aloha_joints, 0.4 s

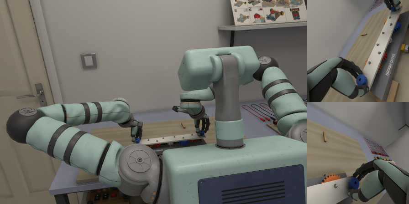R joints 137 41 -100 114 -124 120 -73, 470 -66 923, 0 0 -100, 57 -82 0, 28, tips 10 18 104, 21 59 105, 6 59 105. L joints 135 98 -111 136 96 -58 62, 470 221 923, -1 0 -100, -91 41 1, 28, tips 14 -20 104, 21 -61 105, 5 -61 105. Torso joints 124. Base. Camera -299 228 1382, 93 -11 -36, -14 -99 -6
[2.355, 1.704, -1.939, 2.369, 1.676, -1.006, 1.078, 0.35, 0.014, -0.020, 0.104, 0.021, -0.061, 0.105, 0.005, -0.061, 0.105, 2.389, 0.720, -1.745, 1.981, -2.171, 2.091, -1.267, 0.35, 0.010, 0.018, 0.104, 0.021, 0.059, 0.105, 0.006, 0.059, 0.105, 0.124, 0.000, 0.000, 0.000]

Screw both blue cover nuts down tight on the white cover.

[2.525, 1.412, -2.063, 2.411, 1.724, -1.558, 2.349, 0.35, 0.013, -0.020, 0.104, 0.020, -0.060, 0.105, 0.005, -0.059, 0.105, 2.319, 0.997, -1.689, 2.271, -2.335, 1.615, -1.715, 0.36, 0.012, 0.019, 0.104, 0.020, 0.059, 0.105, 0.006, 0.059, 0.105, 0.125, 0.000, 0.000, 0.000]
